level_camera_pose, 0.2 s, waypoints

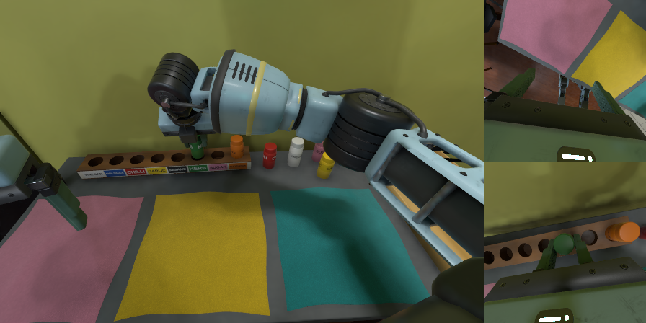R -118 342 440, -3 91 41, 100 -1 9, 33. L -267 245 134, 0 100 0, 94 0 35, 110. Base. Head -20 43. Camera 424, 0 68 73, 100 0 0
R470586360497591541600499509033 L433561283500600500594500535110 B500500500 E500500

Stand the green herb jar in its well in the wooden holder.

R470585360497591541600499509028 E500501
